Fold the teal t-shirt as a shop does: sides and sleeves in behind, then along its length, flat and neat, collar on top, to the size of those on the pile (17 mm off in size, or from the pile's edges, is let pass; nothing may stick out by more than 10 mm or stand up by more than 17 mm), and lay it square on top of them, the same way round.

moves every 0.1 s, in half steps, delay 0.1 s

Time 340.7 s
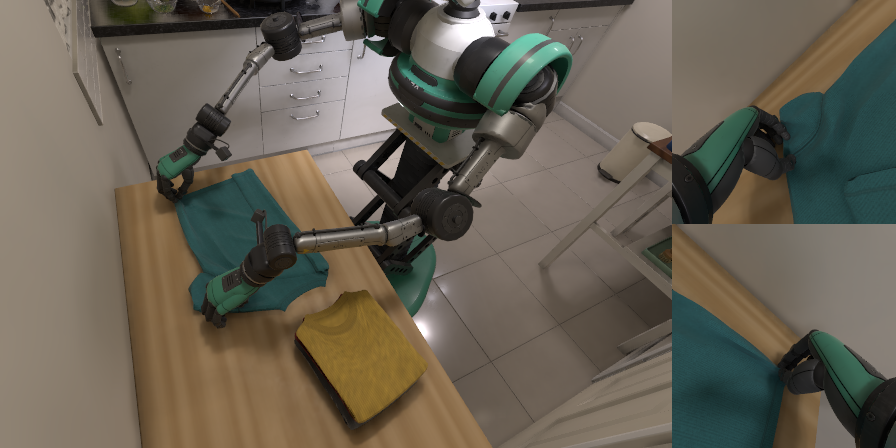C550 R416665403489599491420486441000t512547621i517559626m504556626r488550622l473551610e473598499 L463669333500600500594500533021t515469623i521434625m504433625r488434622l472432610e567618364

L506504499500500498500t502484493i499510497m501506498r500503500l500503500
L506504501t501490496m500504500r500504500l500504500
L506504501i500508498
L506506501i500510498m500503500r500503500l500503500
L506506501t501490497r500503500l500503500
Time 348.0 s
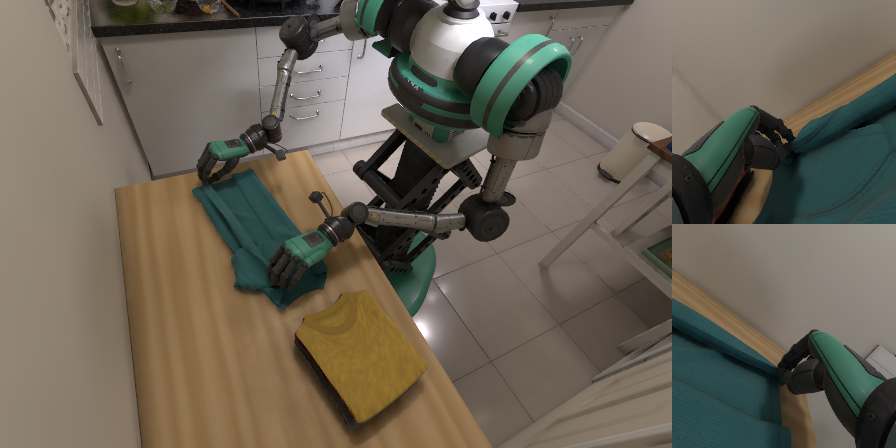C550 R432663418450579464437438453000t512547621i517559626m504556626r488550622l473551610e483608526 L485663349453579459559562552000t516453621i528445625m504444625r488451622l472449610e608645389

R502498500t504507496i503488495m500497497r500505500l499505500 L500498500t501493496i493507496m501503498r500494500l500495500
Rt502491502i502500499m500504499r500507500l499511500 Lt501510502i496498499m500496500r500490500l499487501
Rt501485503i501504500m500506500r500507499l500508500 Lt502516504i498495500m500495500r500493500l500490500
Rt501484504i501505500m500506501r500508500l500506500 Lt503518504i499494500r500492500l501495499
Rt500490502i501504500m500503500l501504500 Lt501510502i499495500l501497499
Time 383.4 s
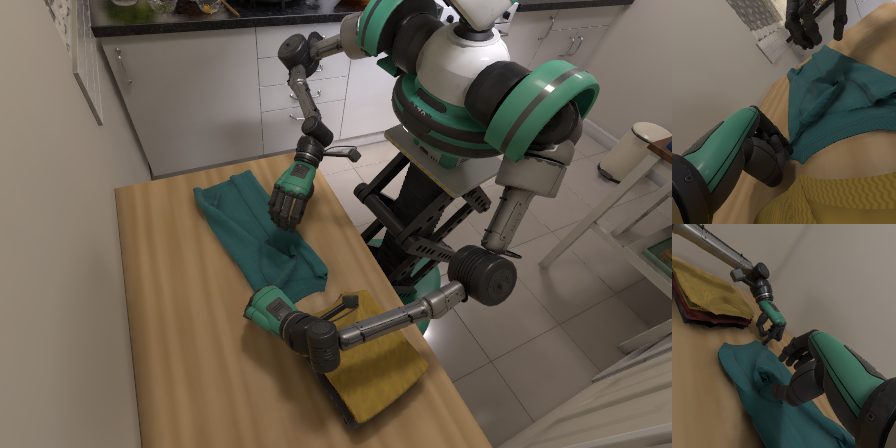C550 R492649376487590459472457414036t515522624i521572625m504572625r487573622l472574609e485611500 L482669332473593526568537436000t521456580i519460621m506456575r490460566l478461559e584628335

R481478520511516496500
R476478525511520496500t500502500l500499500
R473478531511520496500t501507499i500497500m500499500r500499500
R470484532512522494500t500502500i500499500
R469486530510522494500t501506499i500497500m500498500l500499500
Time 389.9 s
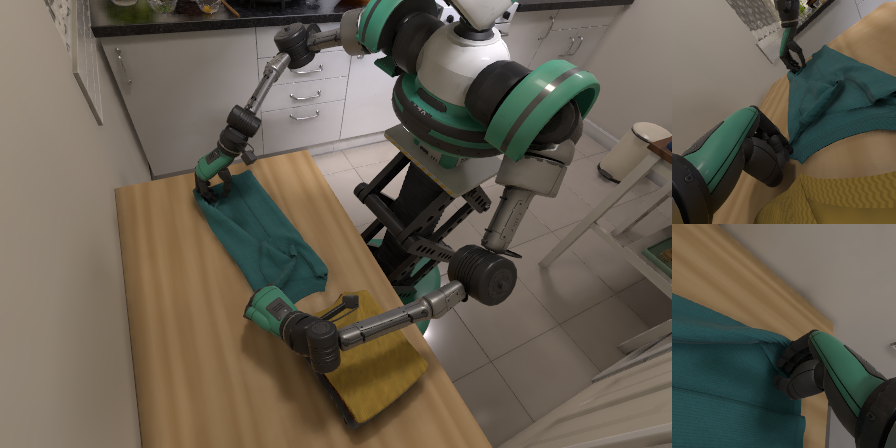C550 R439668410506600503410507458014t515533625i521561625m504561625r488562622l472564609e482604501 L482669332473593526567537436000t521456580i518459621m506456575r490460566l478461559e584628335

R504502511500486498500m500500501
R501502513500486500500
R501502513500486500500i500499501 Li500503499
R502500511500486500500
R502502511500486500500m500501500
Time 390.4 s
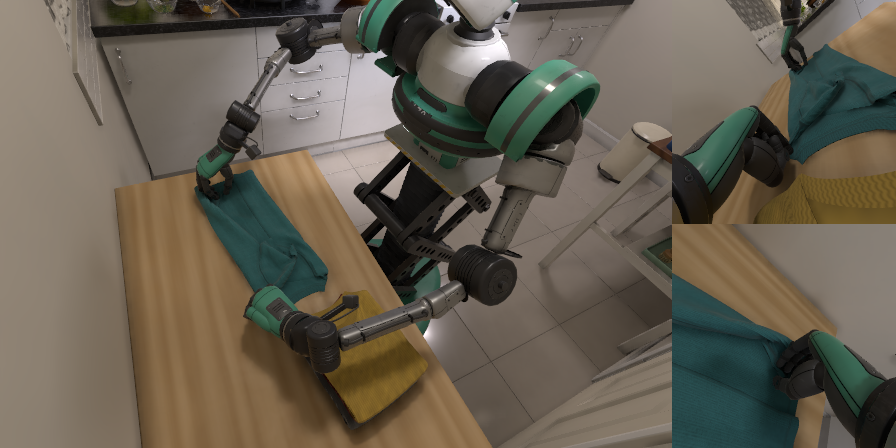C550 R440667413506600504415507447013t515532625i521561626m504560625r488562622l472564609e482602505 L482669332473593526567537436000t521456580i518459621m506456575r490460566l478461559e584628335

R502502511500486500500
R499502512500486500500 L500504500i500502499
R499502512500486498500i499500499m499501500 Li500501499
L500502500
hold
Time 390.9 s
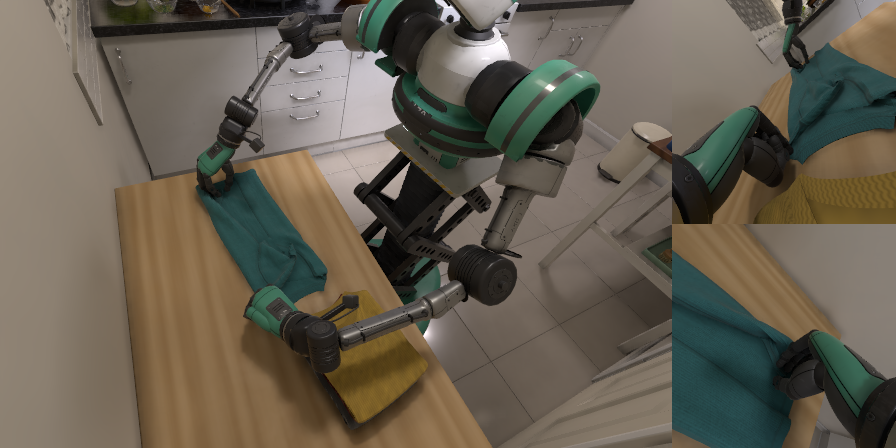C550 R440668416506600505423507437013t515532625i521561626m504561625r488562622l472564609e483600508 L482669332473593526567537436000t521456580i519459621m506456575r490460566l478461559e584628335

hold
Rm500501501 Li500501500
Ri501500500
Rm501501501
R497502497
R495502495
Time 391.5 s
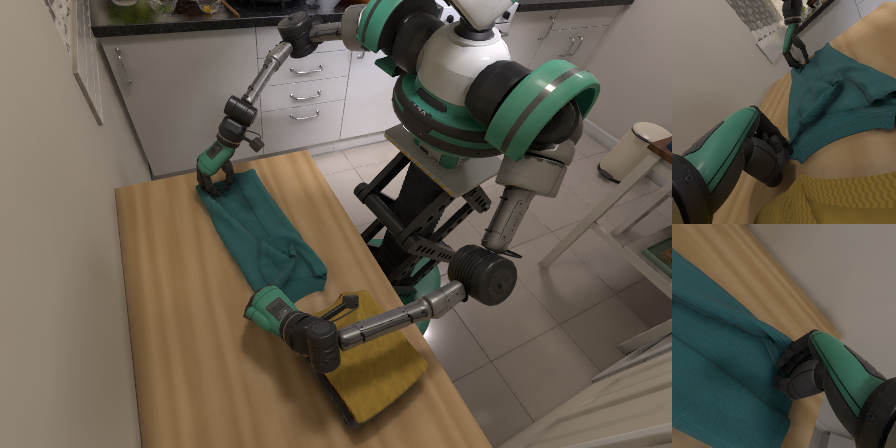C550 R440668416506600505423507437013t515532625i521561625m504561625r488562622l472564609e483599509 L482669332473593525567537436000t521456580i519459622m506456575r490460566l478461559e584628335

R495502493i500501500 Li500499500
R495502493m500502501
R495502493m500503501
R496500491
R496500491m499503501
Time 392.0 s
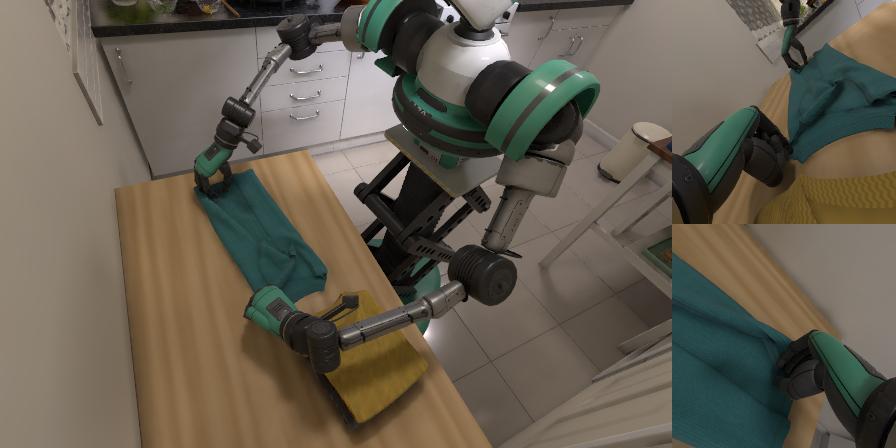C550 R439668414506600505423508437013t515532625i521560625m504560625r488562622l472564609e483600507 L482669332473593525568537436000t521456580i519459621m506456575r490460566l478461559e584628335

R495502493i500502501
R497502495
Rm500503501 Li500501500
hold
L500504500
hold
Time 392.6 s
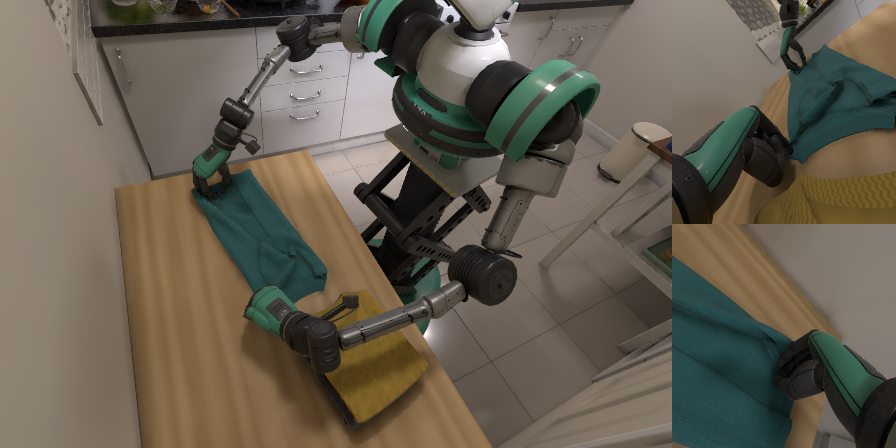C550 R438668413506600505423507437014t515532625i521561625m504561625r488562622l472564609e482601506 L482669332473593525568537436000t521456580i518459622m506456575r490460566l478461559e584628335

hold
R498498500 L500502500
R498492500 Li500499500
R498488498 L500504500
R500488498 Li499499500
R502488500500500502500i500499500m500498500 L500502500
R502488502497500503500t500499500i500500499m500499500r500501500
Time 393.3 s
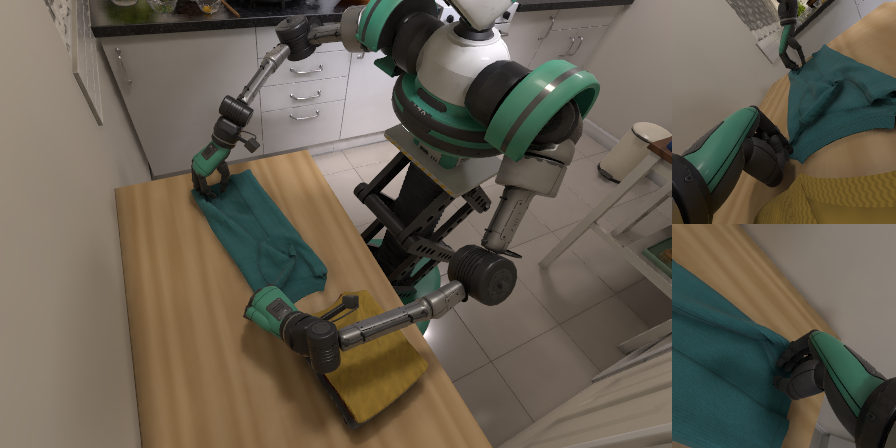C550 R438666413506600505423508437015t515532625i521562626m504563626r488562622l472564609e482600506 L482669332473593525567537436000t521456580i518459621m506456575r490460566l478461559e584628335

R502490502494500507500
R503492503492502510500t500498500i500502500m500501499r500502500l500502500
R505490503491502512500 Li500501500
R507492506489502514500t500498500i500502501m500502500r500502500l500503500
R509492506486504517500t500498500i500502500m500503500r500502500
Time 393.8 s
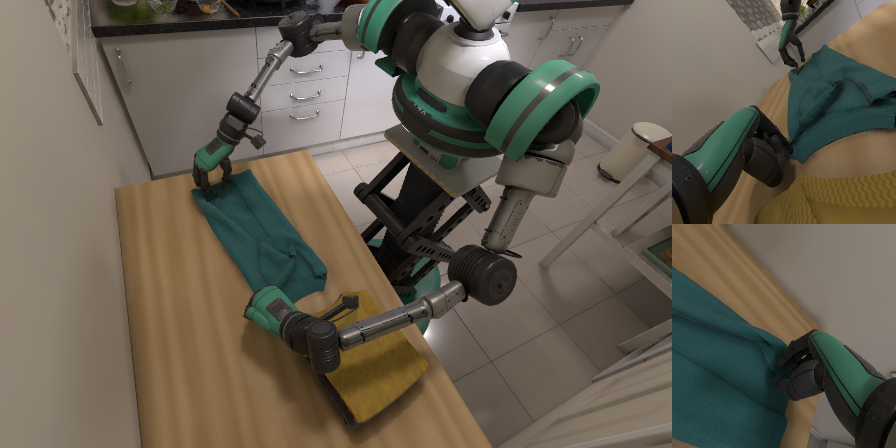C550 R438663413498600499422498437017t515531625i521563625m504563625r488564622l472566609e484599510 L482669332473593526568537436000t521456580i518459622m506456575r490460566l478461559e584628335

R510494508483504519500t500498500i500502500r500502500 Li500501499
R511494507483504521500t500497500i500503500m500503500r500503500l500503500
R511494507483504521500t500497500
R507496504489502514500
hold
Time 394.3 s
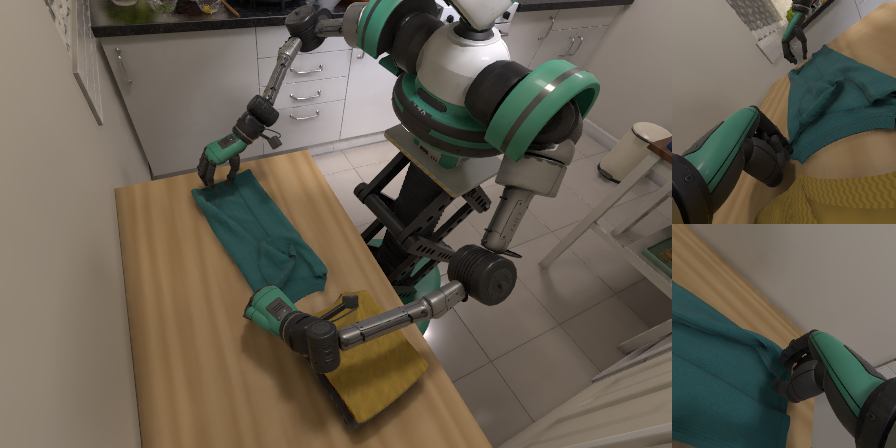C550 R440661415480597485422475442025t515527625i521567626m504567625r488567622l472569609e488598517 L482669332473593526567537436000t521456580i519459621m506456575r490460566l478461559e584628335

hold
hold
R498504500502514498500t500502500i500499500m500499500r500498500l501498500 Li500502499
R497506497503528495500
R497508495504534493500r500499500 Li500503499
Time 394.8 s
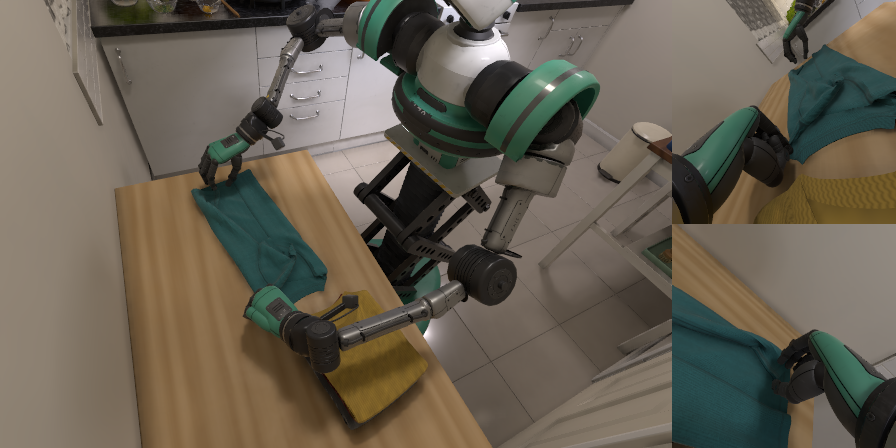C550 R440661415478596485421473445026t515527625i521567626m504567625r488567622l472569609e489598517 L482669332473593525567537436000t521456580i519459621m506456575r490460566l478461559e584628335

R497508495503532495500i500499500m500499500
R497508497503526497500
R497508497503522497500
R497506497503516497500
R498506498500510498500
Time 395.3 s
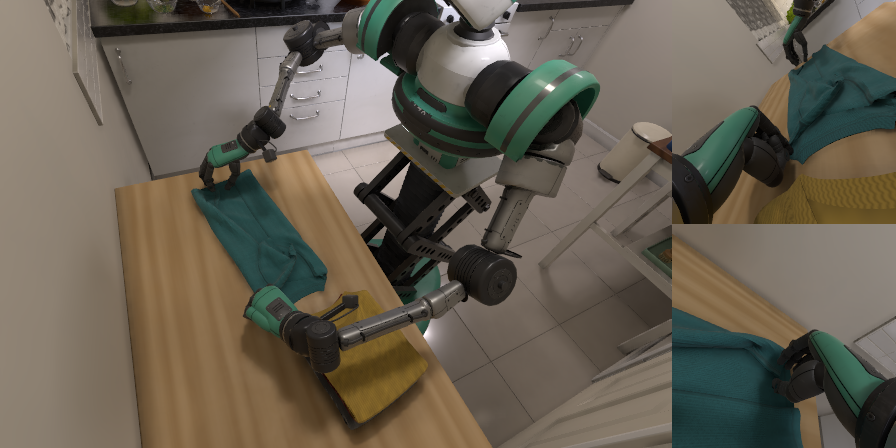C550 R440663414480598493408478468023t515528625i521565626m504566625r488566622l473568609e487606510 L482669332473593526567537436000t521456580i519460621m506456575r490460566l478461559e584628335

R498506498 Li500502499
R498508500 Li500501499
R498508500
R498508498
R498508498
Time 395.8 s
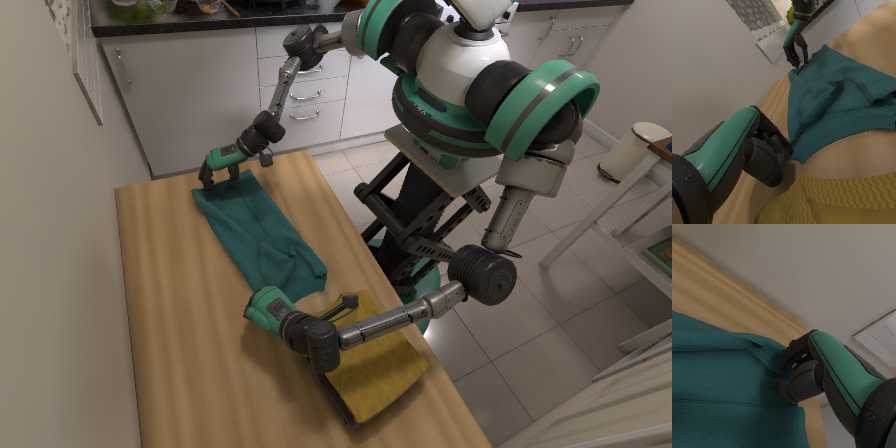C550 R439665414480598494406479472023t515528625i521565626m504565625r488566622l473568609e487608508 L482669332473593525567537436000t521456580i519460621m506456575r490460566l478461559e584628335

R498508498e495498495
hold
Li500502499
hold
Li500503499
R500500500t500502500i500498500m500498500r500498500l500498500
R496500499503500495500t501505499i500497499m500499500r500493500l500494500
